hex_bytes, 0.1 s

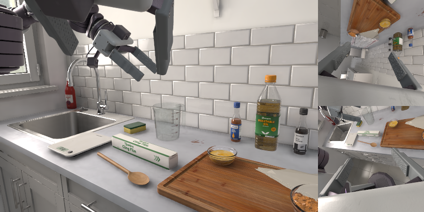R -51 -7 271, 2 58 81, 96 22 -18, 104. L -34 38 602, 72 66 -20, 32 -8 94, 104. Camera 331, -1 21 98, 100 3 0

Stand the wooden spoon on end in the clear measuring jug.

7FE8017F98017FE8000008007FA801800801801627
